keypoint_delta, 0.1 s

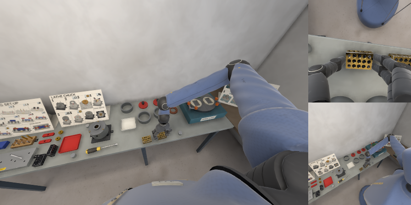R 61 820 405, -1 100 0, -96 -1 -29, 74, tips 0 -51 177, 15 46 178, -15 46 178. Base. Head -12 46. Camera 848, 0 72 69, 100 0 0

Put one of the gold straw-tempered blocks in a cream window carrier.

R500500500483500495518500505t500524496i500484497m500485497 B500500500 E501500
